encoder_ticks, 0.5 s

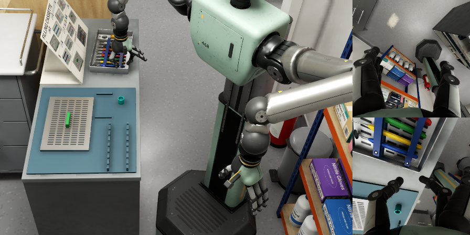R joints 51 112 -105 123 -39 -12 -68, 145 -526 76, -3 1 -100, -94 33 3, 34, tips 0 -27 145, 23 102 129, 0 25 146, -23 102 129. L joints -20 124 19 121 -70 25 -133, 422 398 351, 0 0 -100, 0 -100 0, 126, tips 0 76 145, 23 -74 147, 0 -74 147, -23 -74 147. Torso joints 915. Base. Camera 1143 795 1487, -50 -47 -73, -74 67 6
2628,3327,850,3446,1600,1915,1270,34,0,-27,145,23,102,129,0,25,146,-23,102,129,1825,3454,2270,3420,1252,2332,530,126,0,76,145,23,-74,147,0,-74,147,-23,-74,147,915,0,0,2048

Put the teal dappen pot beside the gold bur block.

2652,3166,961,3528,1435,1820,1551,34,0,-26,145,23,103,129,0,26,146,-23,102,129,1826,3453,2269,3421,1252,2331,530,126,0,76,145,23,-74,147,0,-74,147,-23,-74,147,915,0,0,2048
